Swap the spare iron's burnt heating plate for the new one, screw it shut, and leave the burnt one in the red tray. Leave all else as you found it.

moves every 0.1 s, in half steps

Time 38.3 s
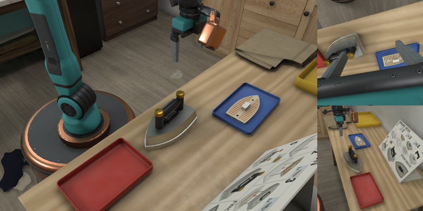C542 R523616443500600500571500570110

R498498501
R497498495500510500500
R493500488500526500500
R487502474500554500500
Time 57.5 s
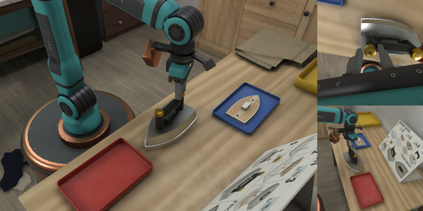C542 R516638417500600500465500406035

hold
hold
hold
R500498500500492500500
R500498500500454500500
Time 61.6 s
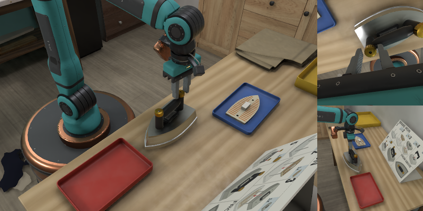C542 R517638417500600500419500442035

R498498501500648500500
R498498500500656500500
R498498500500658500500
R498498500500658500500
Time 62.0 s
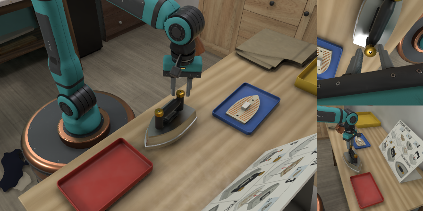C542 R516638417500600500400500507035

R498496501500658498500
R498496501500658498500
R498496501500658498500
R498498501500656500500
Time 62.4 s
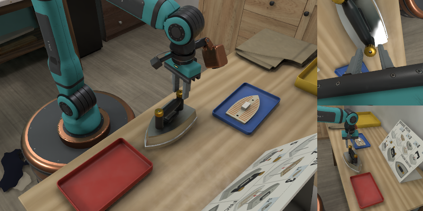C542 R516638417500600500447500585035

R498498501500656500500
R500498502498656500500
R500498502498658500500
R500498502498658500500
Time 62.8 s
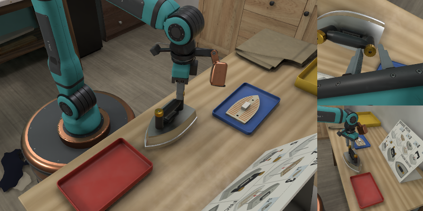C542 R516638417500600500527500596035

R498498500500658500500
R498498500500658500500
R498498500500658500500
R498498501500658500500
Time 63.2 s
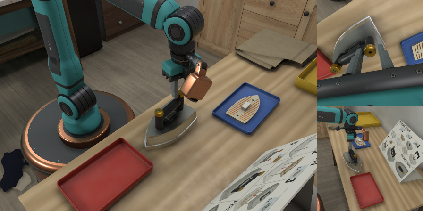C542 R516638417500600500590500544035

R498498501500658500500
R498498501500658500500
R498498501500658500500
R500498502500656500500
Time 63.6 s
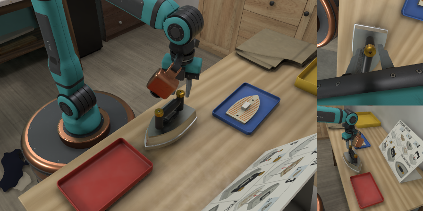C542 R516638417501600500593499462035

R500498502502656500500
R500498500502658500500
R498498500502658500500
R498498500502658500500
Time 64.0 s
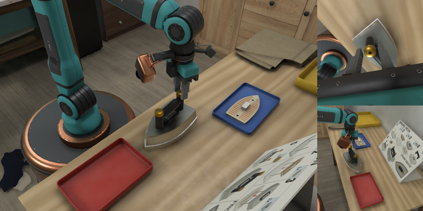C542 R516638417500600500534500406035

R498498501500650500500
R498498501500610500500
R498498501500566500500
hold
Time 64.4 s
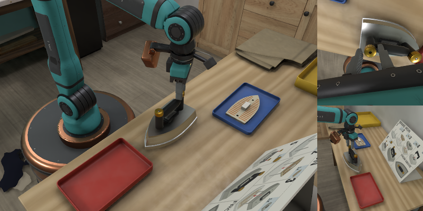C542 R516638417500600500469500405035

hold
hold
hold
R500496500500500500477
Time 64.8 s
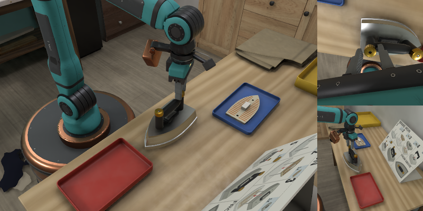C542 R516638417500600500465500406035

hold
hold
hold
R498498500500492500500
R498498501500452500500
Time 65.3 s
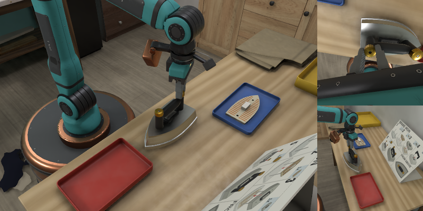C542 R516638417500600500467500406024

R498498501500408500500
R498498501500370500500
R498498500500352500500
R498498500500346500500
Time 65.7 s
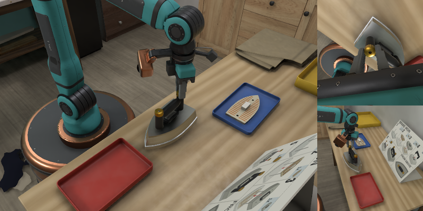C542 R516638417500600500531500405024

R498498500500344500500
R498498500500342500500
R500498500500342500500
R500498500500342500500
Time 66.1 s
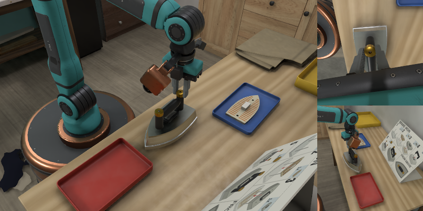C542 R516638417500600500586501450024

R500498500500342500500
R500498500500342498500
R500498500500342498500
R500498500500342498500
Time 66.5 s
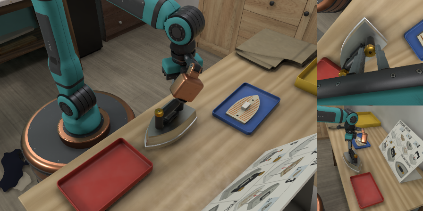C542 R516638417499600501595501530024

R500498500499342498500
R500498500499342498500
R500498500500342498500
R500498500500342498500
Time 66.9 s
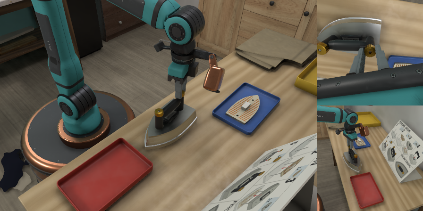C542 R516638417499600500531500595024

R500498500500342498500
R500498500500344498500
R500498500500344498500
R500498500500342500500
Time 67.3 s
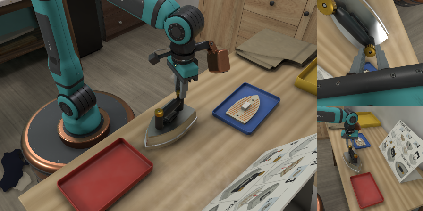C542 R516638417500600500460500592024

R500498500500342500500
R500498500500342500500
R500498500500342500500
R500498500500342500500
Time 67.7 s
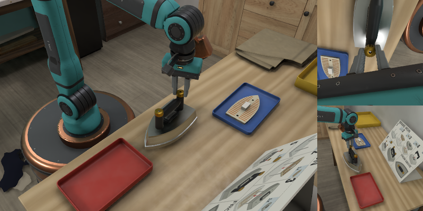C542 R516638417500600500402500521024

R500498502500342500500
R500498502500342500500
R500498502500350500500
R498498500500390500500
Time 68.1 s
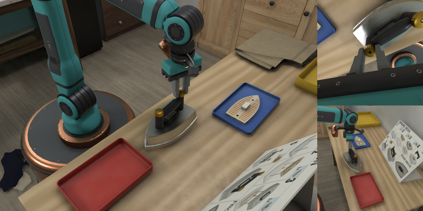C542 R516638417500600500418500443024

R498498500500434500511
hold
hold
hold
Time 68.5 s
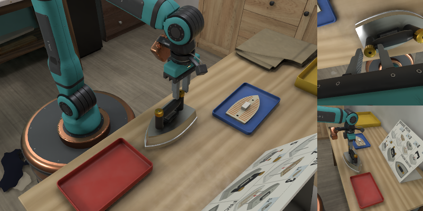C542 R516638417500600500431500428035

R500496502500508500500
R500496502500542500500
R500498502500582500500
R498498501500616500500
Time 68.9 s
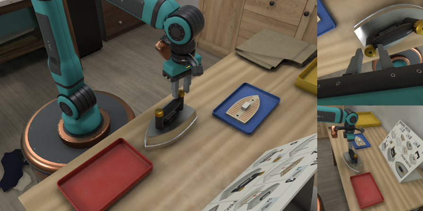C542 R517638417500600500416500446035

R498498501500632500500
R498498501500638500500
R498498501500638500500
R498498500500640500500
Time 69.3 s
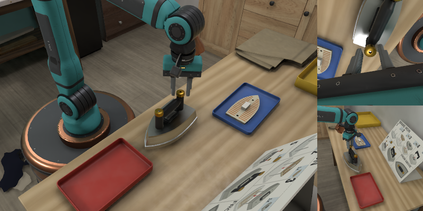C542 R516638417500600500401500516035

R498498500500640500500
R498498500500640498500
R498498501500640498500
R498496501499640498500
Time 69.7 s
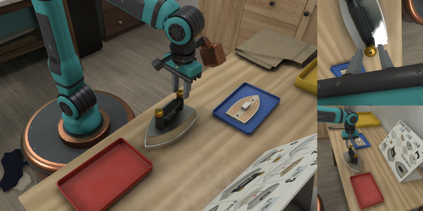C542 R516638417500600500431500572035

R498496501500634500500
R498498501500598500500
R500498502500558500500
hold
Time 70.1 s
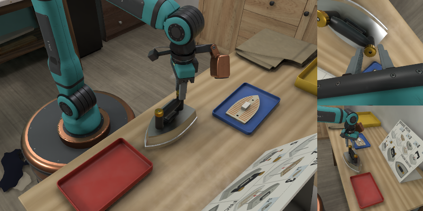C542 R516638417500600501483499599035

hold
hold
R498498500500500500477
hold
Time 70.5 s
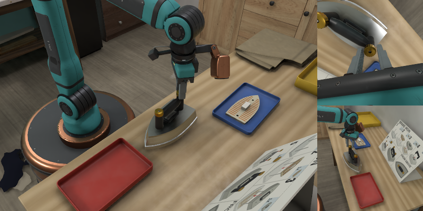C542 R516638417500600500486500599025

hold
hold
R498498500500498500500
R498496500500484500500
R498494500500462500500
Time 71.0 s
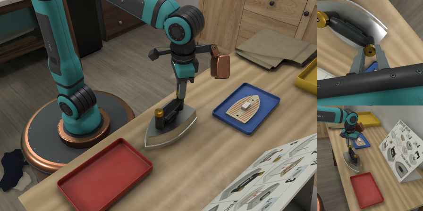C542 R516638417500600500485500599024

R498492501500424500500
R498492500500388500500
R498492500500362500500
R498492500500350500500
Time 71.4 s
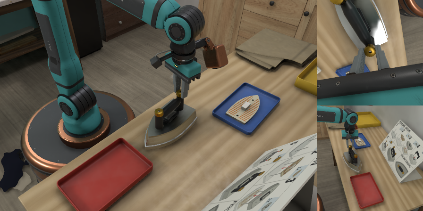C542 R516638417500600500433500574024

R498492500500344500500
R498492500500342500500
R498492500500342500500
R498492500500342500500
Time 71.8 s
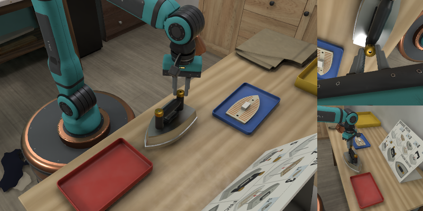C542 R516638417500600500401500511024

R498492500500342500500
R498492500500350500500
R498492500500388500500
hold
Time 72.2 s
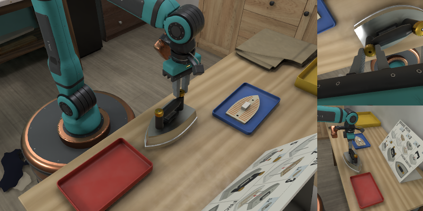C542 R516637417500600500425500434024

R500496500500472500500
hold
hold
hold
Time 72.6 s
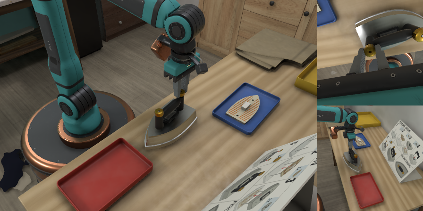C542 R516637417499600500430500428024

R498478501
R499462504500504500500
R504458517498526500500
R509472533500556500500
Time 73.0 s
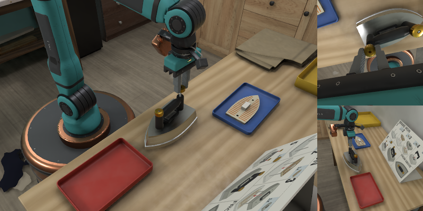C542 R517633418500600500426500433024

R515498551500586500500
R520518562500608498500
R523532569500620498500
R524538573500626498500
